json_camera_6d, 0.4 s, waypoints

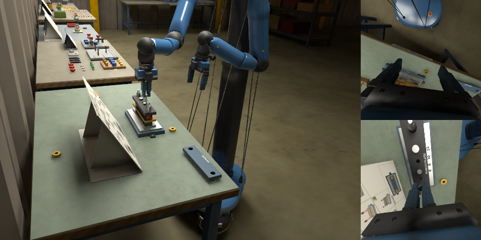R -160 -123 1385, -5 89 45, 91 -14 39, 13. L 79 -181 1479, -17 89 41, 56 43 -71, 94. Base. Camera 691, 5 -89 -44
{"right": {"position": [-0.160, -0.123, 1.385], "rotation": [-0.416, -0.424, 0.804, 0.908, -0.145, 0.394], "gripper": 0.013}, "left": {"position": [0.079, -0.181, 1.479], "rotation": [0.810, -0.110, 0.576, 0.561, 0.433, -0.706], "gripper": 0.094}, "base": [0.000, 0.000, 0.000]}

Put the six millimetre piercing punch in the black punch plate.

{"right": {"position": [-0.160, -0.116, 1.389], "rotation": [-0.417, -0.422, 0.805, 0.908, -0.160, 0.386], "gripper": 0.000}, "left": {"position": [0.079, -0.181, 1.479], "rotation": [0.810, -0.109, 0.576, 0.561, 0.433, -0.706], "gripper": 0.094}, "base": [0.000, 0.000, 0.000]}
